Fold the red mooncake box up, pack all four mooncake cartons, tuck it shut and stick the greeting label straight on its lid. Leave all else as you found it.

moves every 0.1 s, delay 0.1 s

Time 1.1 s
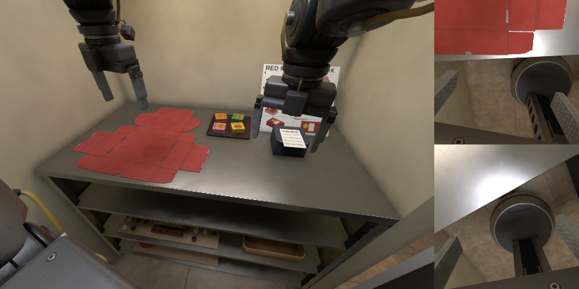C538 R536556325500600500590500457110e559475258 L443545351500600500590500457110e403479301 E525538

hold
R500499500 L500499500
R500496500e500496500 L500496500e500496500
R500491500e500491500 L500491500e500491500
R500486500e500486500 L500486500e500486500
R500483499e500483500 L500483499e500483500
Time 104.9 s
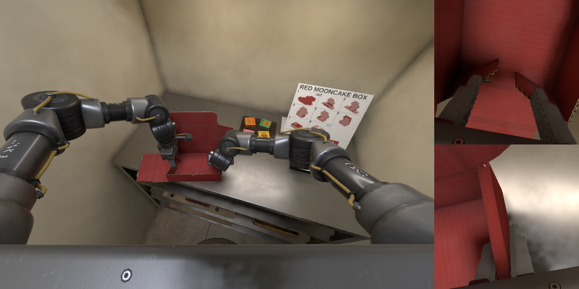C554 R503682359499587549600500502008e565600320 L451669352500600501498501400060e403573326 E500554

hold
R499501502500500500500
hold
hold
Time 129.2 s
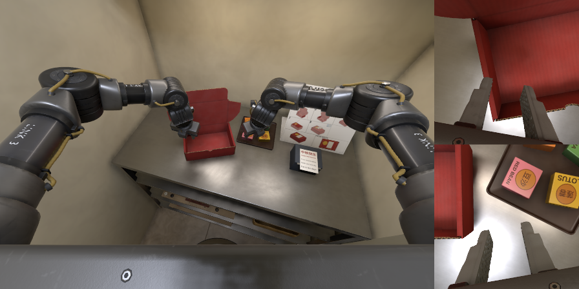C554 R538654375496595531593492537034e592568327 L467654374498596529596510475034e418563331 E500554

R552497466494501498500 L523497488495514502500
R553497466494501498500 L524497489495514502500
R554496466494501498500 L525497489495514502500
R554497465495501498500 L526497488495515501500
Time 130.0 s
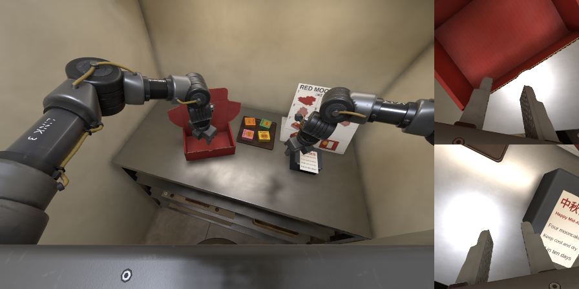C554 R581651348501598518593493536034e628563308 L488651364502599515578508437034e433559333 E500554

R515499491
R501500499
hold
hold
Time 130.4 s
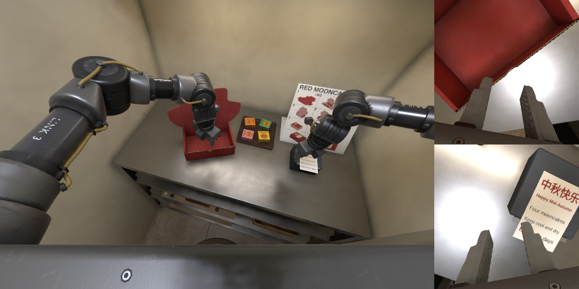C554 R587651344502599516593492536034e634561303 L490651363502599513574507433034e437558333 E500554

hold
hold
R502500498 L501500499
R502499497 L500500499
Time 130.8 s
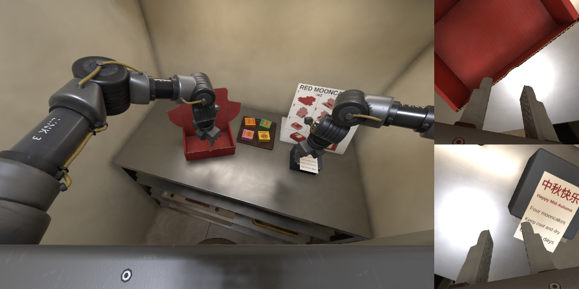C554 R587651344502599516593492535034e633561303 L490651363502599513574507433034e437558333 E500554

L500500499
hold
hold
hold
B502500507
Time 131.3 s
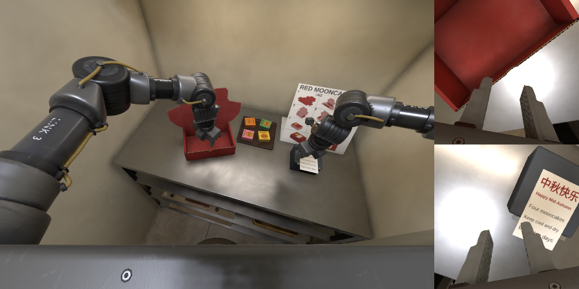C554 R588651343502599516593492535034e634561303 L491651363502599513574507433034e437558333 E500554

B507500521
L498500500 B512500540
R497500503 B516501555
L496502503 B519501566
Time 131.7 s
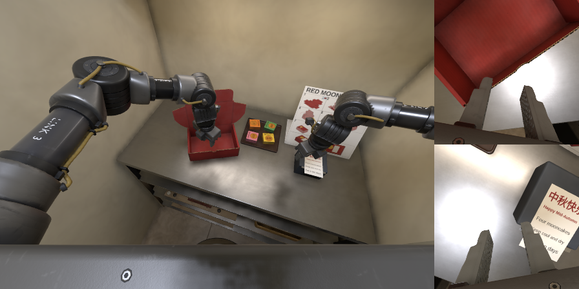C554 R587651344502599517593492535034e633561304 L490651363502599514574508433034e436558334 E500554

L496501502 B521501570
B520501568
L500499498 B518501561
B514501549
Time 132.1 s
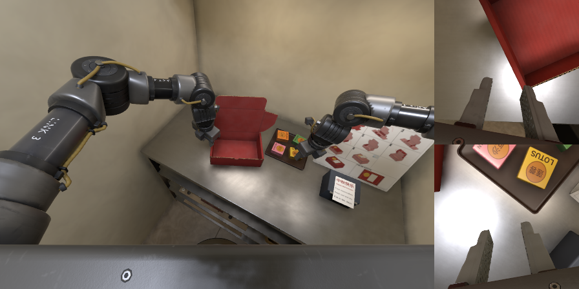C554 R587651343502599516593492536034e634561302 L490651362502599513574507433034e437558332 E500554

L502499498 B510501532
B505500514
R503500497 L503499498
R503500497 L503499498
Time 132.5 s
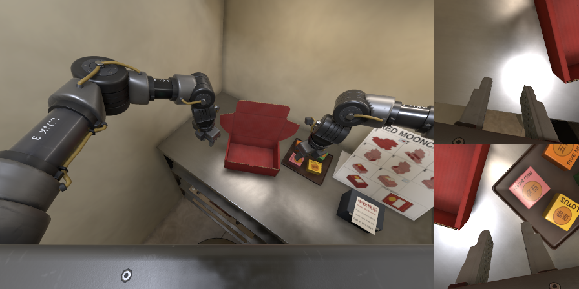C554 R588651343502599516593492536034e634561303 L490651362503599513574507433034e437558333 E500554

hold
hold
hold
hold
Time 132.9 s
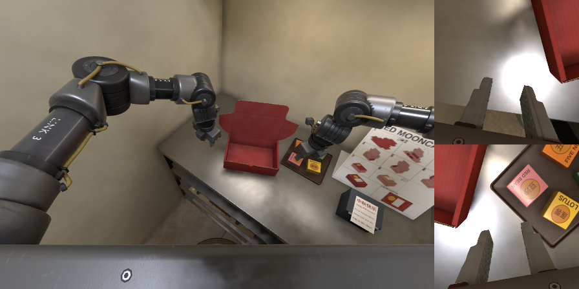C554 R588651343502599516593492535034e634561303 L490651363502599513574507433034e437558334 E500554

hold
hold
R504504505501493502540
R506509512502485504500
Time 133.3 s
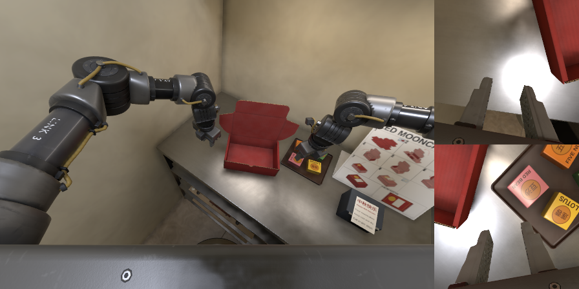C554 R588651343502599516593492535034e634561302 L490651363502599513574507433034e437558333 E500554

R509512517503481506500
R509512518503480506500
R510511517504480506500
R509512517504480506500
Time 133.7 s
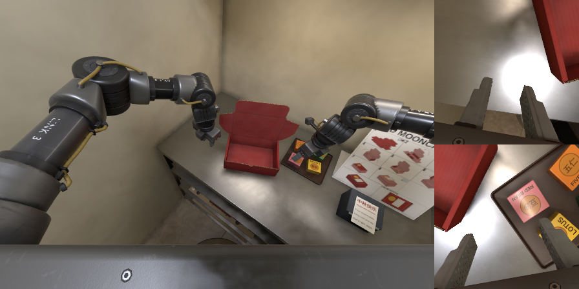C554 R590655349492598518584497555074e638563298 L490651362502599513574507433034e437558333 E500554

R511514517504480506500
R511517516503481506500
R516525511503485505500
R518530505502491503500
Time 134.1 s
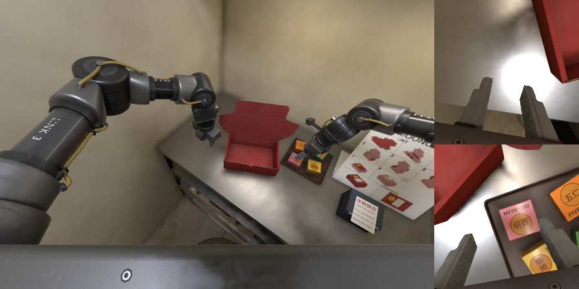C554 R595660355480596519567500574074e639566296 L490651363502599513574507433034e437558333 E500554

R514523500501496501500
R506510499
hold
hold
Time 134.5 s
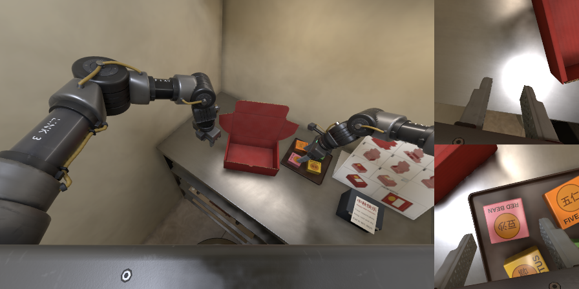C554 R599669356475595518560501580074e638570295 L490651362502599513574507433034e437558333 E500554

hold
hold
hold
R499500501
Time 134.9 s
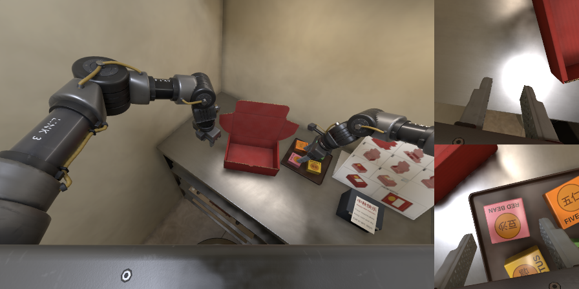C554 R600669356475595518560500580074e639570295 L490651363502599513574507433034e437558333 E500554

hold
hold
hold
hold
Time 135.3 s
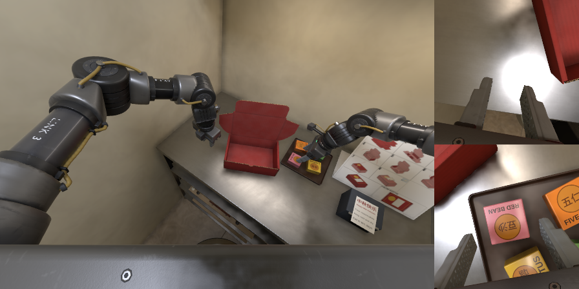C554 R599669357475595518560500580074e638570296 L490651363502599513574507433034e437558333 E500554

R500507499
R499515499e496505503
R498521498
R498520500
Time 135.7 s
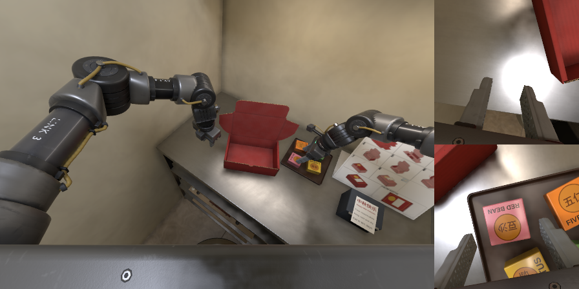C554 R599671356475595518560500580074e637572296 L490651363502599513574507433034e437558333 E500554

R498516499
R499512500
R500508500
R500508500
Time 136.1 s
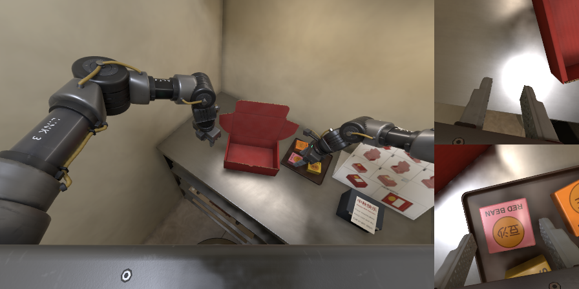C554 R598678356475595518560500580074e635575297 L490651362502599513574507433034e437558333 E500554

R499508499
R500508500
R500505500
hold
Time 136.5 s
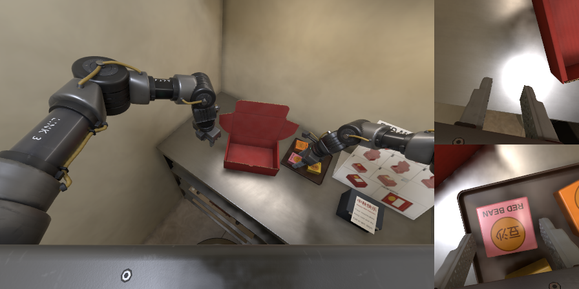C554 R598681356475595518560500580074e634577298 L490651363502599513574507433034e437558333 E500554

hold
hold
R500500500500500500477
hold
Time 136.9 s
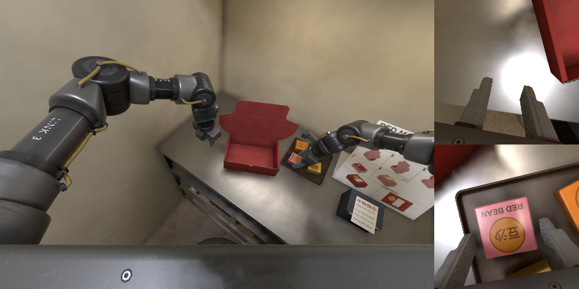C554 R598681356475595518560500580074e634577298 L490651363502599513574507433034e437558333 E500554

hold
hold
R500496499
R499478500500500500493
